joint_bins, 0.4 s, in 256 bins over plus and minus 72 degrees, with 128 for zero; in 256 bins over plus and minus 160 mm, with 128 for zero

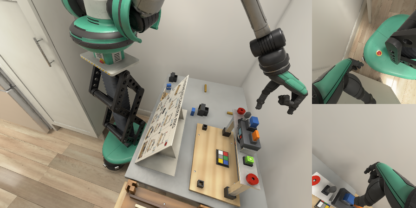R joints 15 145 -81 107 72 -15 72, 86 -754 1147, -21 -16 -96, 43 -90 6, 53, tips 15 0 124, 15 93 126, 6 44 74, -10 40 66, -22 39 59. L joints 0 8 -4 20 32 -27 -38, 70 271 516, -64 5 -76, -74 23 64, 96, tips 15 12 123, 21 -106 124, 4 -106 125, -13 -107 122, -28 -104 102. Torso joints 411. Base. Camera -420 -652 1484, 54 44 -72, 65 -76 3

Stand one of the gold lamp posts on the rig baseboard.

140 120 142 110 162 120 63 69 128 141 128 128 117 128 128 128 128 128 128 128 128 128 128 128 128 128 128 128 128 128 255 128 128 128 128 128 128 128 128 128 128 128 128 128 128 128 128 128 128 128
